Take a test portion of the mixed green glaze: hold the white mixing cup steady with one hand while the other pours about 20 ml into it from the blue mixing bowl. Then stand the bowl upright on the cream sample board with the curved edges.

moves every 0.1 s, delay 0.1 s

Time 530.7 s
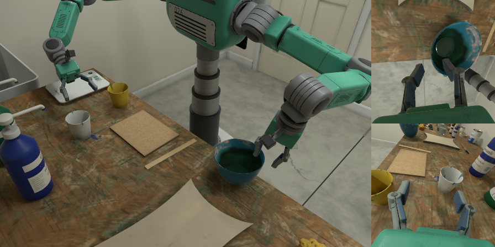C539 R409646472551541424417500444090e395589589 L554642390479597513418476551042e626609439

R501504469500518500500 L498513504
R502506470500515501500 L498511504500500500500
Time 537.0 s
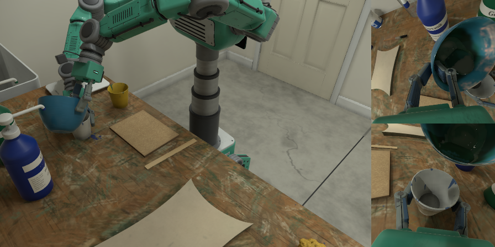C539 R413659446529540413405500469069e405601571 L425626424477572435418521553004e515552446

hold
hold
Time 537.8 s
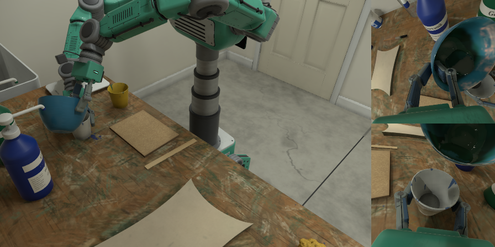C539 R413659446529540413405500469069e405601571 L425626424477572435418521553004e515552446

hold
hold
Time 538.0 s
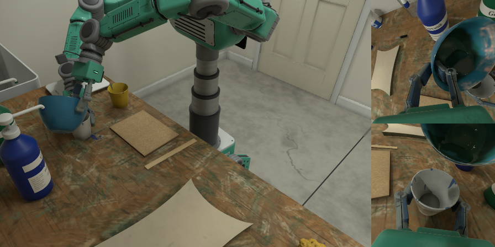C539 R413659446529540413405500469069e405601571 L425626424477572435418521553004e515552446

hold
hold
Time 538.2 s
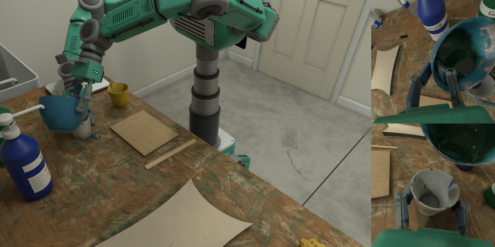C539 R413659446529540413405500469069e405601571 L425626424477572435418521553004e515552446

hold
hold
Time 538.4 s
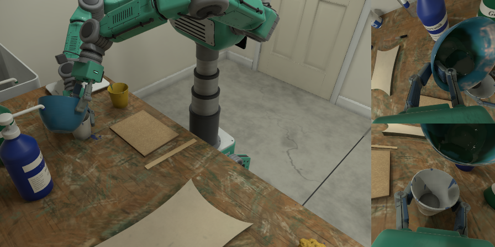C539 R413659446529540413405500469069e405601571 L425626424477572435418521553004e515552446

hold
hold
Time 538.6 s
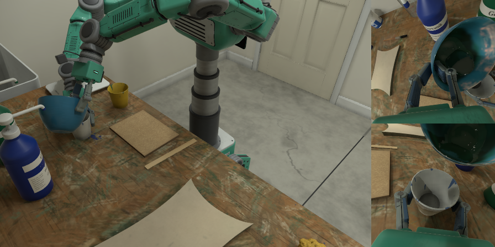C539 R413659446529540413405500469069e405601571 L425626424477572435418521553004e515552446

hold
hold
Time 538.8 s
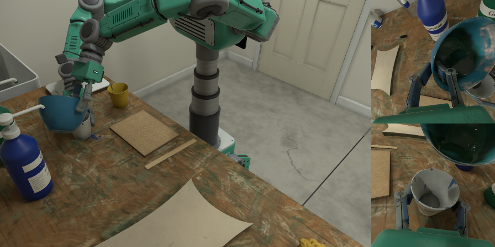C539 R413659446529540413405500469069e405601571 L425626424477572435418521553004e515552446

hold
hold
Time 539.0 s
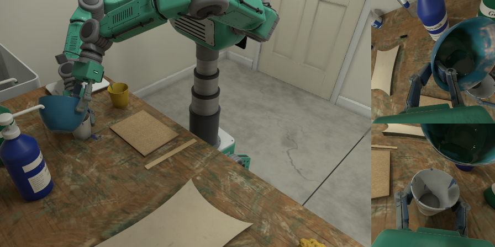C539 R413659446529540413405500469069e405601571 L425626424477572435418521553004e515552446

hold
L501498505496501501500
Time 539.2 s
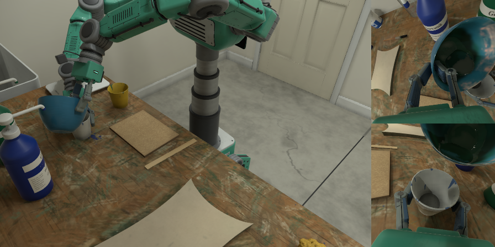C539 R413659446529540413405500469069e405601571 L425626424477572435418521553004e515552446

L502498510493503502500
L502497515488503502500
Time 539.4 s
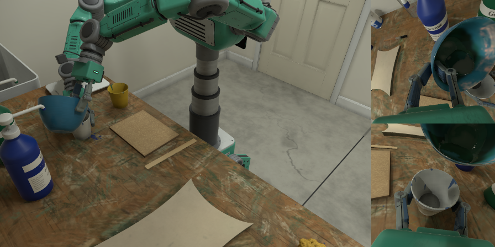C539 R413659446529540413405500469069e405601571 L425626425475569432418523553004e514551447

L501495516484501502500
L500495516482500501500
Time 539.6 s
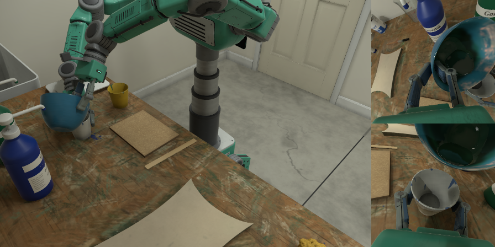C539 R413659446529540413405500469069e405601571 L425625427473565429419525553004e514551448

L500495515482500500500
L501495514484499500500
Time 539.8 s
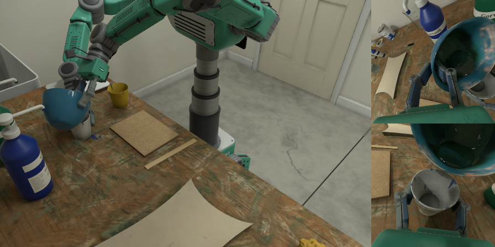C539 R413659446529540413405500469069e405601570 L425625430472552419419532549004e508549455

L501495512486499501500
L501495510488500501500
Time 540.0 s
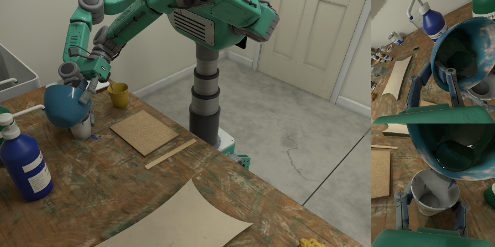C539 R413659446529540413405500469069e405601570 L425624433473543414418537544004e504549459

L501495509490500500500
L501495507492500500500
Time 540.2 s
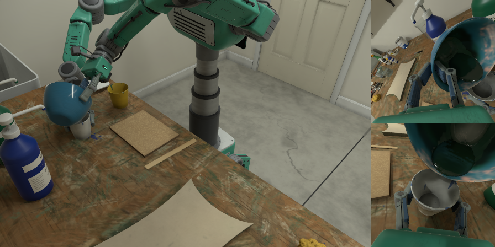C539 R413659446529540413405500469069e405601570 L425623435472535411418540541004e502549462

L501496506494500500500
hold
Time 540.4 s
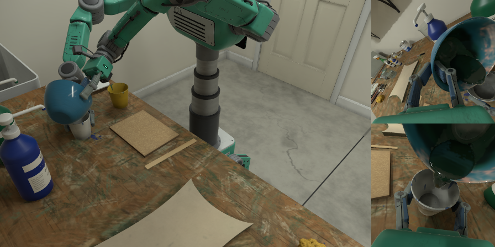C539 R413659446529540413405500469069e405601570 L425623436472531409418543539004e501549464

hold
hold
